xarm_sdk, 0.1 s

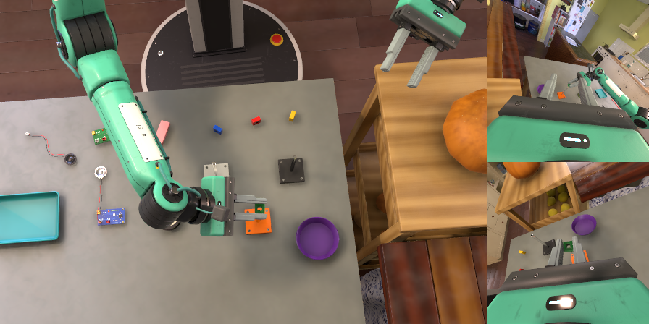R 668 33 995, 3 83 -56, 98 -14 -16, 19. L 516 288 1229, 79 -58 -22, -50 -80 33, 44. Camera 894 -16 2095, -28 3 -96, 12 99 -1
right.set_servo_cartesian([667.9, 32.8, 994.9, -163.8, -54.6, 68.5])
right.set_gripper_position(150)
left.set_servo_cartesian([515.8, 288.4, 1229.4, 123.5, -66.8, 22.6])
left.set_gripper_position(344)

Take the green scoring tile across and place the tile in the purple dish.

right.set_servo_cartesian([668.7, 38.4, 1000.5, -146.7, -49.0, 47.8])
right.set_gripper_position(0)
left.set_servo_cartesian([536.5, 271.6, 1197.9, 126.8, -64.1, 17.0])
left.set_gripper_position(340)
